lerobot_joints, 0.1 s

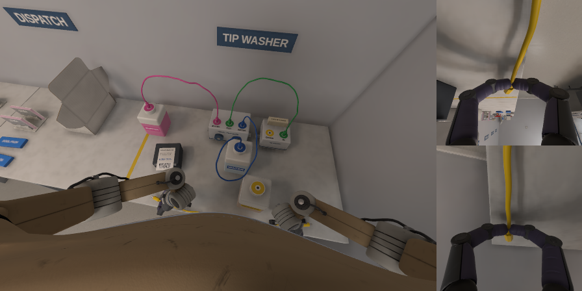R joints 13 23 -66 75 -62 -85 119, 173 -322 819, 3 -53 -85, 100 6 0, 0, tips 0 -10 129, 0 7 130. L joints 22 9 -72 57 -67 -83 124, 211 272 820, 6 57 -82, -100 9 -1, 0, tips 0 12 130, 0 -4 131. Torso joints 729. Base. Head 6 60. Camera 80 6 1582, 49 5 -87, 10 -100 0
{"right_j1.pos": 13.5, "right_j2.pos": 22.5, "right_j3.pos": -66.2, "right_j4.pos": 74.5, "right_j5.pos": -62.5, "right_j6.pos": -84.8, "right_j7.pos": 119.1, "right_grip.pos": 0, "right_thumb_x.pos": 0.0, "right_thumb_y.pos": -9.8, "right_thumb_z.pos": 129.5, "right_index_x.pos": 0.0, "right_index_y.pos": 7.1, "right_index_z.pos": 130.4, "left_j1.pos": 22.1, "left_j2.pos": 8.9, "left_j3.pos": -71.9, "left_j4.pos": 57.3, "left_j5.pos": -67.4, "left_j6.pos": -83.5, "left_j7.pos": 124.5, "left_grip.pos": 0, "left_thumb_x.pos": 0.0, "left_thumb_y.pos": 12.1, "left_thumb_z.pos": 129.8, "left_index_x.pos": 0.0, "left_index_y.pos": -4.2, "left_index_z.pos": 130.9, "t1.pos": 729.4, "forward.pos": 0.0, "left.pos": 0.0, "turn_left.pos": 0.0, "pan.pos": 5.7, "tilt.pos": 60.1}

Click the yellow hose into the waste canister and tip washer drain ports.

{"right_j1.pos": 7.6, "right_j2.pos": 22.9, "right_j3.pos": -55.2, "right_j4.pos": 81.5, "right_j5.pos": -69.6, "right_j6.pos": -92.1, "right_j7.pos": 119.8, "right_grip.pos": 0, "right_thumb_x.pos": 0.0, "right_thumb_y.pos": -1.8, "right_thumb_z.pos": 124.5, "right_index_x.pos": 0.0, "right_index_y.pos": -5.8, "right_index_z.pos": 122.5, "left_j1.pos": 19.4, "left_j2.pos": 9.6, "left_j3.pos": -64.0, "left_j4.pos": 62.7, "left_j5.pos": -75.6, "left_j6.pos": -87.4, "left_j7.pos": 127.2, "left_grip.pos": 0, "left_thumb_x.pos": 0.0, "left_thumb_y.pos": 3.2, "left_thumb_z.pos": 124.8, "left_index_x.pos": 0.0, "left_index_y.pos": 9.7, "left_index_z.pos": 122.0, "t1.pos": 729.5, "forward.pos": 0.1, "left.pos": -0.2, "turn_left.pos": 0.0, "pan.pos": 5.7, "tilt.pos": 60.0}
